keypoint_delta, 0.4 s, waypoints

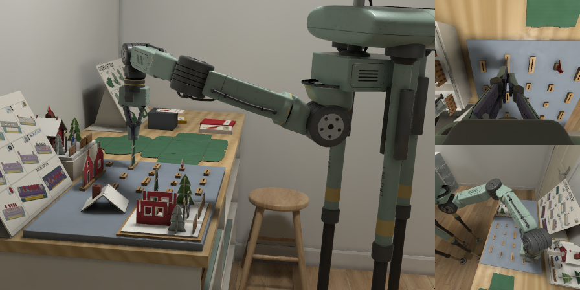R -241 394 1844, 0 100 0, 100 0 -9, 3. Base. Camera 516, 1 22 98, 100 -5 0

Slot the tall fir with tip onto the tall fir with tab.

R504472484504499499495499502 B500500500
